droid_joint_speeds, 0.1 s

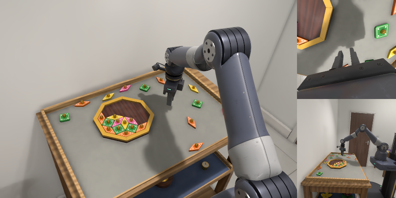R joints 14 56 64 0 59 -54, 604 -136 64, 0 0 -100, 64 -77 0, 24. Torso joints 502. Base. Camera -41 414 831, 61 -41 -67, -53 -85 4

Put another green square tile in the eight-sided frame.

[0.41, 0.07, -0.07, 0.00, 0.00, -0.41, 0.78, 0.000, 0.000, 0.000, 0.00]
